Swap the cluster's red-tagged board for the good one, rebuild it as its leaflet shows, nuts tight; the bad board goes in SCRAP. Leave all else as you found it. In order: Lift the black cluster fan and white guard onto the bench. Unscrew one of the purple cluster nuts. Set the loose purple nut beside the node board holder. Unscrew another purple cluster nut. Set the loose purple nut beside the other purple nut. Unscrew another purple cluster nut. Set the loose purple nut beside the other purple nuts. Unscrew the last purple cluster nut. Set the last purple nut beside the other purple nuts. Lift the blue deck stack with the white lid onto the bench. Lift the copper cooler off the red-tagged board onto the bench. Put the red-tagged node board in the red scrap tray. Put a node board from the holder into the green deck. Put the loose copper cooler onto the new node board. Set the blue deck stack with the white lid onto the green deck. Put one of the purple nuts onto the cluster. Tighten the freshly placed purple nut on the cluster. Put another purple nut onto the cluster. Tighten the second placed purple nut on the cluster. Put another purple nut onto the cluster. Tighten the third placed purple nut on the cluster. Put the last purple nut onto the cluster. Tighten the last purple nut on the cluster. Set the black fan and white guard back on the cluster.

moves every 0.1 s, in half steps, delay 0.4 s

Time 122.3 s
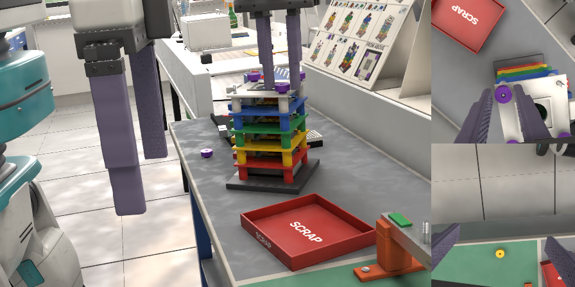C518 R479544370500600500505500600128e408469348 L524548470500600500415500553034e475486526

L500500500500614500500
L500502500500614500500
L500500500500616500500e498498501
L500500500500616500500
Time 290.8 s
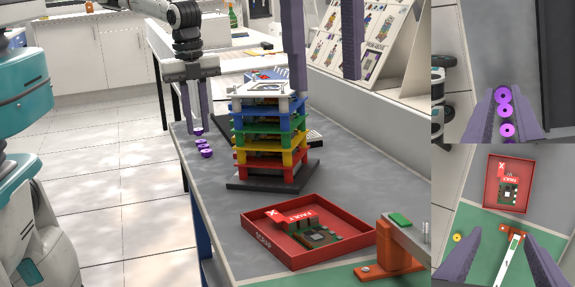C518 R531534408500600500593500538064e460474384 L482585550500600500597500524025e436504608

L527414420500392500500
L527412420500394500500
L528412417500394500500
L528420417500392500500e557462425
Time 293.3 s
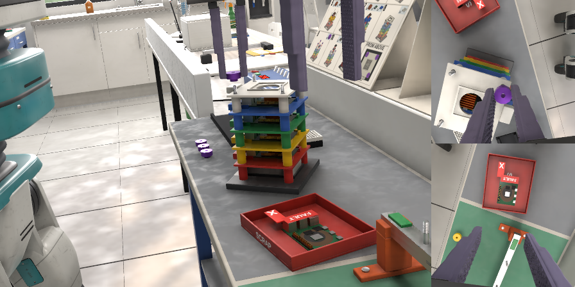C518 R531534408500600500593500538064e460474384 L505543479500600500400500498025e476485548

hold
L500504500
hold
hold
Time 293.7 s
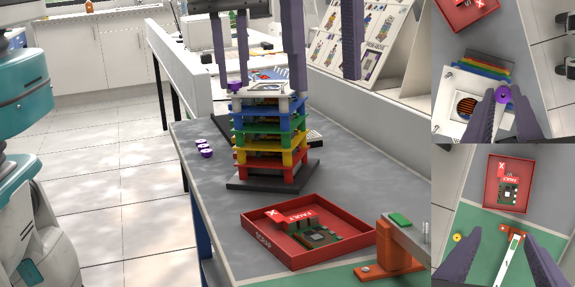C518 R531534408500600500593500538064e460474384 L505547479500600500400500497025e476487548

L500500500
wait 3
L500502500500550500505
L500504500500600500500
L500504500500616500500
L500504500500618500500e500500500
L500504500500620500500
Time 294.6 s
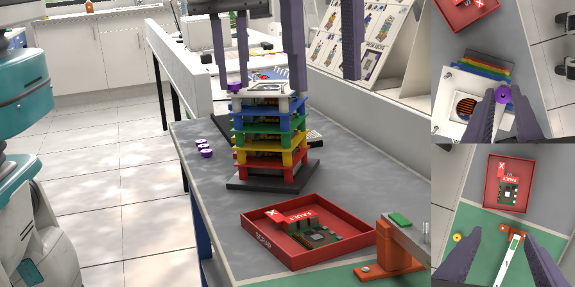C518 R531534408500600500593500538064e460474384 L505547479500600500400500497025e476487548

L500504500500618500500
L500504500500618500500e500500503
L500504500500620500500
L500504500500620500500
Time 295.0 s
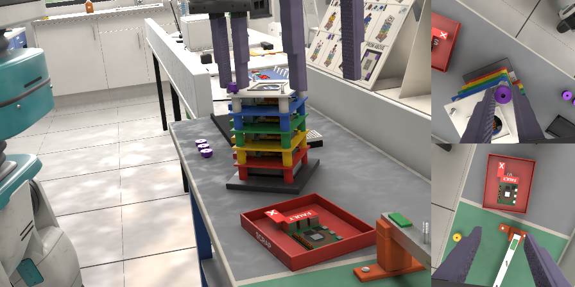C518 R531534408500600500593500538064e460474384 L505547479500600500429500570025e476488547

L500504500500618500500
L500504500500618500500e500498500
L500504500500618500500
L500504500500618500500
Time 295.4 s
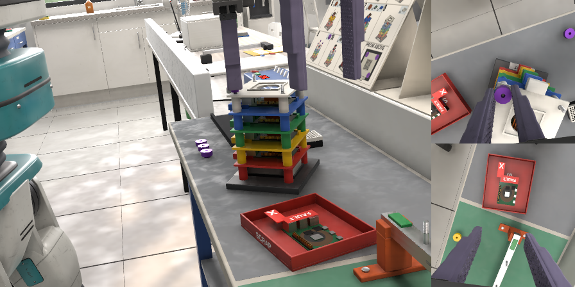C518 R531534408500600500593500538064e460474384 L505547479500600500511500599025e476488548

L500504500500618500500
L500504500500618500500e500502500
L500504500500618500500
L500504500502620499500
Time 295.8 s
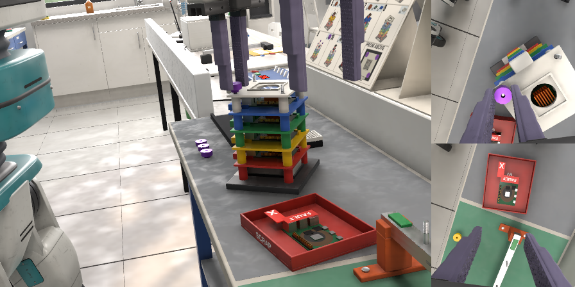C518 R531534408500600500593500538064e460474384 L505547478500600500584500554025e476488548

L500504500502620499500e500498497
L500504500500618500500
L500504500500618500500
L500504500500618500500e500500503
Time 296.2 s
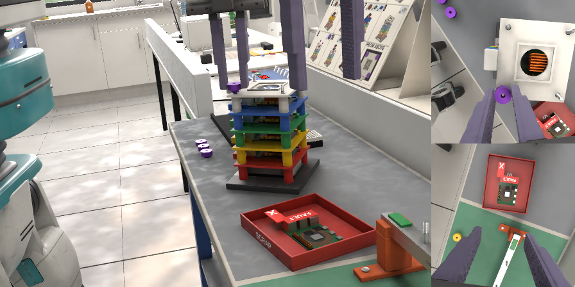C518 R531534408500600500593500538064e460474384 L505547478500600500595500469025e476489548

L500504500500618500500
L500504500500618500500
L500504500500618500500
L500504500500618500500e500498503
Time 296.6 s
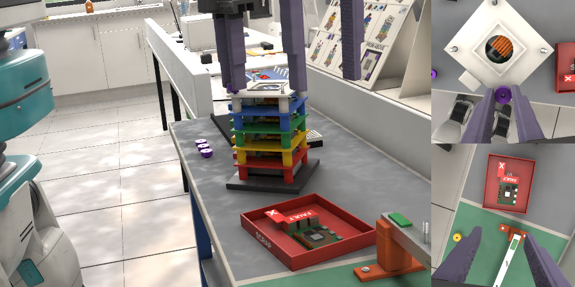C518 R531534408500600500593500538064e460474384 L505547479500600500535500406025e476489548

L500504500500610500500
L500504500502570499500
hold
L500504500501504502500
